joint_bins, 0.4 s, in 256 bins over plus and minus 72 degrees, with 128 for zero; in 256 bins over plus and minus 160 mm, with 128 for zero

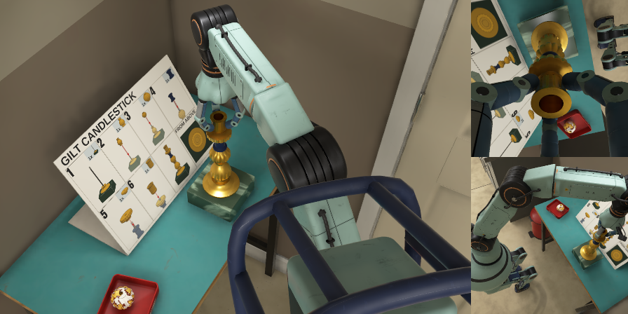R joints 38 19 62 7 90 -166, 429 -300 280, -1 0 -100, -63 78 1, 29, tips 0 -21 146, 20 12 146, -20 12 147. Torso joints 139. Base. Camera 1 430 1144, 30 -57 -76, -89 -47 0

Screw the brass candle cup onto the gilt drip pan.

128 128 129 128 127 128 25 128 128 128 128 128 128 128 128 128 128 128 128 128
